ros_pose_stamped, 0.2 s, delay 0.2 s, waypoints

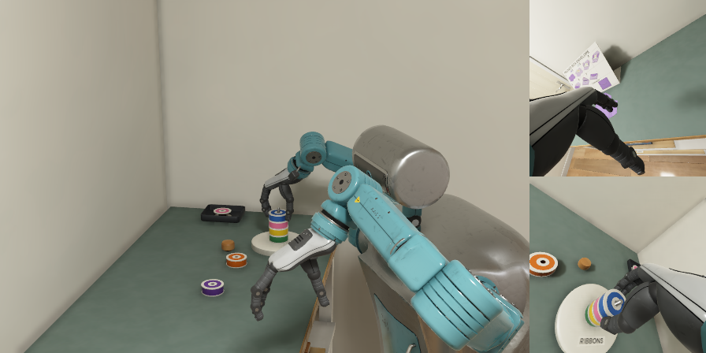R 250 -581 94, 0 0 -100, 57 -82 0, 49, tips 14 14 124, 21 77 125, 4 79 125. L 453 150 205, 0 0 -100, -100 0 0, 96, tips 15 12 123, 21 -106 124, 4 -106 125. Base. Camera 808 1217 773, -27 -92 -29, -96 28 -1
right_pose: {position: {x: 0.2499, y: -0.5811, z: 0.0943}, orientation: {x: -0.954, y: -0.301, z: 0.001, w: 0.001}}
right_gripper: {position: 0.0493}
right_thumb: {thumb_x: 0.0141, thumb_y: 0.0135, thumb_z: 0.1244}
right_index: {index_x: 0.0210, index_y: 0.0771, index_z: 0.1254}
right_middle: {middle_x: 0.0039, middle_y: 0.0785, middle_z: 0.1255}
left_pose: {position: {x: 0.4534, y: 0.1496, z: 0.2046}, orientation: {x: 0.707, y: -0.707, z: 0.000, w: 0.000}}
left_gripper: {position: 0.0960}
left_thumb: {thumb_x: 0.0152, thumb_y: 0.0120, thumb_z: 0.1231}
left_index: {index_x: 0.0212, index_y: -0.1057, index_z: 0.1242}
left_middle: {middle_x: 0.0041, middle_y: -0.1062, middle_z: 0.1253}
base: {forward: 0.0000, left: 0.0000, turn_left: 0.000}

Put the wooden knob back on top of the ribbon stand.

right_pose: {position: {x: 0.2501, y: -0.5816, z: 0.1227}, orientation: {x: -0.952, y: -0.305, z: 0.001, w: -0.001}}
right_gripper: {position: 0.0612}
right_thumb: {thumb_x: 0.0146, thumb_y: 0.0080, thumb_z: 0.1244}
right_index: {index_x: 0.0210, index_y: 0.0844, index_z: 0.1254}
right_middle: {middle_x: 0.0039, middle_y: 0.0848, middle_z: 0.1255}
left_pose: {position: {x: 0.4535, y: 0.1496, z: 0.2047}, orientation: {x: 0.707, y: -0.707, z: 0.000, w: 0.000}}
base: {forward: 0.0000, left: 0.0001, turn_left: 0.000}
